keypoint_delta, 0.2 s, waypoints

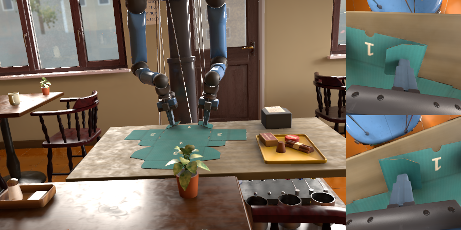R -36 454 1545, 19 98 -3, 96 -19 -20, 0. L 133 454 1510, -18 98 4, 96 19 -20, 0. Base. Camera 484, -2 26 97, 100 7 0

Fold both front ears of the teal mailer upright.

R464458507467502507477506505 L535458493535502493525506495 B500500500
